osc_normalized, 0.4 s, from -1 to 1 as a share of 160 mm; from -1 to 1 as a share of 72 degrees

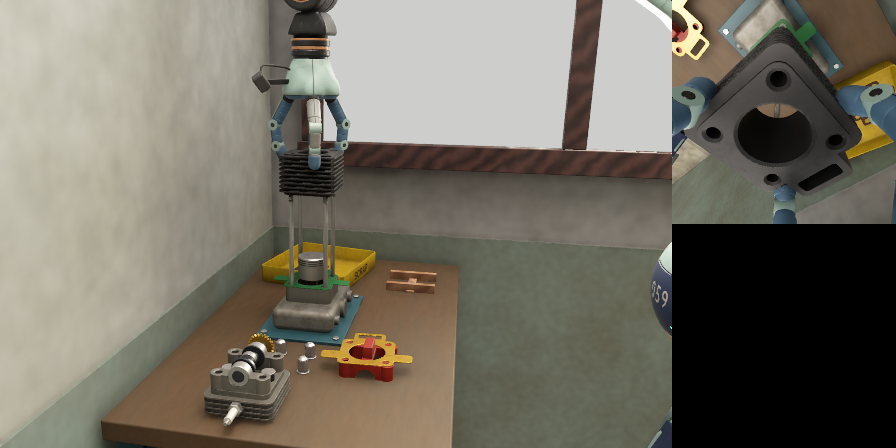R 586 -176 277, 0 0 -100, 16 -99 0, 85, tips 0 -57 146, 40 24 146, -42 25 146. Base. Camera 520 792 411, 2 -97 -25, -100 -3 1

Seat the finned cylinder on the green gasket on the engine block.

[0.000, 0.007, -0.070, 0.000, 0.000, 0.000, 0.00, 0.000, 0.000, 0.000, 0.000, 0.000, 0.000, 0.000, 0.000, 0.000, 0.000, 0.000, 0.000]
